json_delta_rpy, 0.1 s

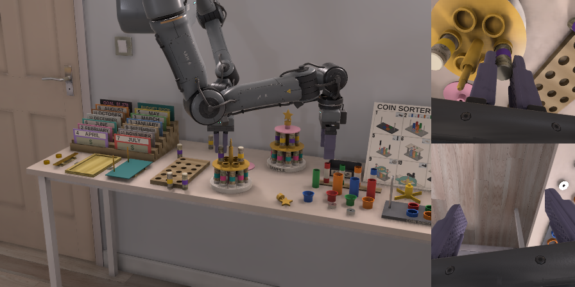R 483 -87 287, 0 0 -100, 0 100 0, 94. L 147 289 145, 0 0 -100, -100 -5 0, 19. Base. Camera 309 -1626 824, -9 94 -32, 100 9 -1

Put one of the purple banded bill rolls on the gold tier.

{"left": {"grip": 0.36}}
